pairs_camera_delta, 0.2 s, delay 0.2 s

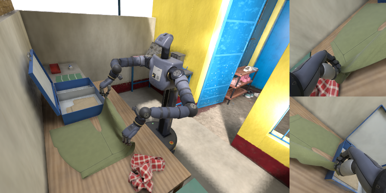R -303 -10 1109, -7 85 52, -83 24 -50, 0, tips 16 44 123, 20 59 126, 3 59 126, -12 51 122, -27 53 109. L -107 281 898, -7 85 52, 83 -24 50, 0, tips 15 -46 121, 19 -58 126, 5 -54 124, -12 -51 122, -28 -53 109. Base. Camera 806, 7 -85 -52

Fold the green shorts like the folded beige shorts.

R: position x=+0 y=+0 z=+1 rotation rx=+0.1 ry=+0.1 rz=+0.0 thumb thumb_x=+3 thumb_y=+25 thumb_z=-13 index index_x=+0 index_y=-19 index_z=-8 middle middle_x=+1 middle_y=-10 middle_z=-5 ring ring_x=+0 ring_y=+0 ring_z=+0 little little_x=+0 little_y=+0 little_z=+0 | L: position x=+0 y=+0 z=+0 thumb thumb_x=+4 thumb_y=-23 thumb_z=-12 index index_x=+0 index_y=+19 index_z=-8 middle middle_x=+0 middle_y=+6 middle_z=-3 ring ring_x=+0 ring_y=+0 ring_z=+0 little little_x=+0 little_y=+0 little_z=+0 | base forward=+0 left=+0 turn_left=+0.0
